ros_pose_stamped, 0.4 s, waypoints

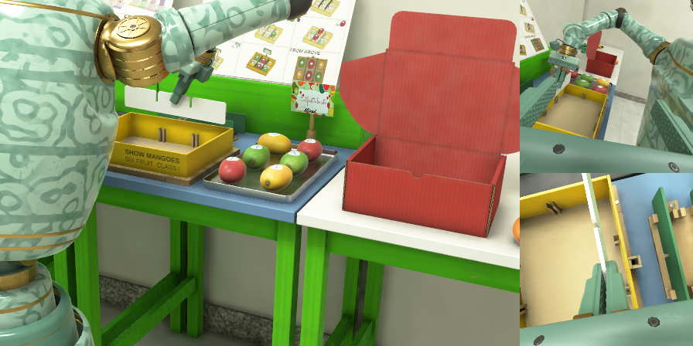R 506 -153 909, 9 46 -88, 99 -14 2, 3. L 347 195 1117, 1 -100 -7, -100 -1 0, 110. Base. Camera -1081 -784 1334, 91 24 -34, 27 -96 4
right_pose: {position: {x: 0.5058, y: -0.1526, z: 0.9087}, orientation: {x: -0.730, y: -0.639, z: -0.189, w: 0.149}}
right_gripper: {position: 0.0032}
left_pose: {position: {x: 0.3466, y: 0.1952, z: 1.1167}, orientation: {x: 0.520, y: -0.513, z: 0.486, w: 0.479}}
left_gripper: {position: 0.1100}
base: {forward: 0.0000, left: 0.0000, turn_left: 0.000}

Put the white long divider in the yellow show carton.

right_pose: {position: {x: 0.4271, y: -0.1411, z: 0.9039}, orientation: {x: -0.731, y: -0.637, z: -0.190, w: 0.154}}
right_gripper: {position: 0.0000}
left_pose: {position: {x: 0.3463, y: 0.1953, z: 1.1170}, orientation: {x: 0.520, y: -0.513, z: 0.486, w: 0.478}}
